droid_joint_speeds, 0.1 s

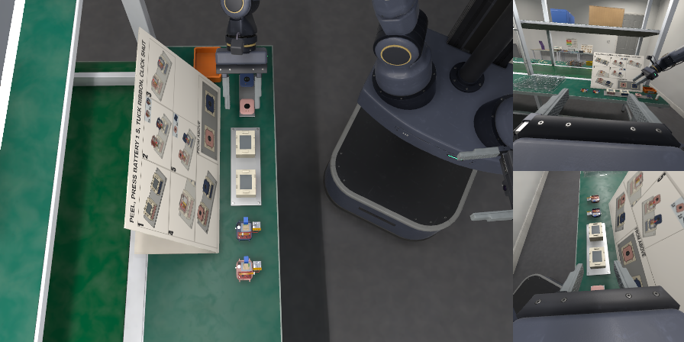R joints 79 4 23 106 39 57 70, 372 -454 112, 62 34 -71, 48 -88 0, 56. L joints -8 -3 -6 139 101 50 35, 378 44 238, 52 -85 -7, -85 -52 -2, 110. Torso joints 344. Base. Camera 827 -190 1134, -30 -15 -94, -46 89 1

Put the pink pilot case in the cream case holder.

[-0.46, 0.23, 0.22, 0.02, -0.14, -0.62, 0.46, 0.49, 0.00, 0.00, 0.00, 0.00, 0.00, 0.00, 0.00, 0.00, 0.000, 0.000, 0.000, 0.00]
